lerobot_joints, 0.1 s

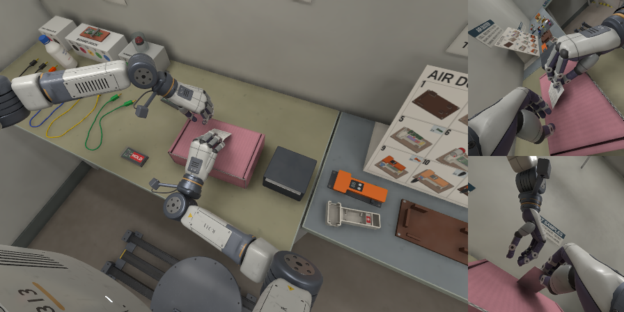R joints 33 11 -91 87 -68 -82 104, 520 60 136, 89 5 -46, 46 3 89, 0, tips 15 40 124, 21 51 126, 4 52 125, -13 48 121, -28 48 109. L joints 59 43 -75 90 85 -49 -41, 570 131 133, 13 3 -99, -24 97 -1, 18, tips 15 -30 125, 21 -63 126, 4 -63 125, -13 -64 122, -27 -66 109. Torso joints 866. Base. Camera 229 -204 734, 39 26 -88, 43 -90 -7
{"right_j1.pos": 32.5, "right_j2.pos": 11.5, "right_j3.pos": -90.8, "right_j4.pos": 87.3, "right_j5.pos": -68.3, "right_j6.pos": -82.1, "right_j7.pos": 104.0, "right_grip.pos": 0, "right_thumb_x.pos": 15.0, "right_thumb_y.pos": 40.4, "right_thumb_z.pos": 123.8, "right_index_x.pos": 21.1, "right_index_y.pos": 51.0, "right_index_z.pos": 125.8, "right_middle_x.pos": 3.7, "right_middle_y.pos": 52.5, "right_middle_z.pos": 125.1, "right_ring_x.pos": -12.7, "right_ring_y.pos": 48.1, "right_ring_z.pos": 120.9, "right_little_x.pos": -27.9, "right_little_y.pos": 48.4, "right_little_z.pos": 109.3, "left_j1.pos": 58.9, "left_j2.pos": 42.8, "left_j3.pos": -74.7, "left_j4.pos": 89.6, "left_j5.pos": 85.0, "left_j6.pos": -48.7, "left_j7.pos": -41.0, "left_grip.pos": 19, "left_thumb_x.pos": 15.1, "left_thumb_y.pos": -30.0, "left_thumb_z.pos": 124.6, "left_index_x.pos": 20.9, "left_index_y.pos": -63.2, "left_index_z.pos": 125.8, "left_middle_x.pos": 3.6, "left_middle_y.pos": -63.2, "left_middle_z.pos": 125.5, "left_ring_x.pos": -12.7, "left_ring_y.pos": -64.3, "left_ring_z.pos": 121.8, "left_little_x.pos": -27.3, "left_little_y.pos": -66.1, "left_little_z.pos": 109.1, "t1.pos": 865.6, "forward.pos": 0.0, "left.pos": 0.0, "turn_left.pos": 0.0}

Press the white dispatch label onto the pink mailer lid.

{"right_j1.pos": 31.2, "right_j2.pos": 11.1, "right_j3.pos": -91.6, "right_j4.pos": 85.4, "right_j5.pos": -69.7, "right_j6.pos": -82.7, "right_j7.pos": 105.9, "right_grip.pos": 0, "right_thumb_x.pos": 15.2, "right_thumb_y.pos": 49.6, "right_thumb_z.pos": 120.7, "right_index_x.pos": 20.2, "right_index_y.pos": 44.0, "right_index_z.pos": 122.3, "right_middle_x.pos": 4.0, "right_middle_y.pos": 49.6, "right_middle_z.pos": 123.9, "right_ring_x.pos": -12.1, "right_ring_y.pos": 48.3, "right_ring_z.pos": 120.9, "right_little_x.pos": -27.8, "right_little_y.pos": 48.4, "right_little_z.pos": 109.3, "left_j1.pos": 59.7, "left_j2.pos": 40.0, "left_j3.pos": -76.7, "left_j4.pos": 89.2, "left_j5.pos": 82.1, "left_j6.pos": -47.2, "left_j7.pos": -37.4, "left_grip.pos": 19, "left_thumb_x.pos": 15.1, "left_thumb_y.pos": -29.8, "left_thumb_z.pos": 124.1, "left_index_x.pos": 20.6, "left_index_y.pos": -63.5, "left_index_z.pos": 125.7, "left_middle_x.pos": 3.5, "left_middle_y.pos": -63.2, "left_middle_z.pos": 125.5, "left_ring_x.pos": -12.7, "left_ring_y.pos": -64.2, "left_ring_z.pos": 121.8, "left_little_x.pos": -27.5, "left_little_y.pos": -66.1, "left_little_z.pos": 109.0, "t1.pos": 865.7, "forward.pos": 0.0, "left.pos": -0.2, "turn_left.pos": 0.0}
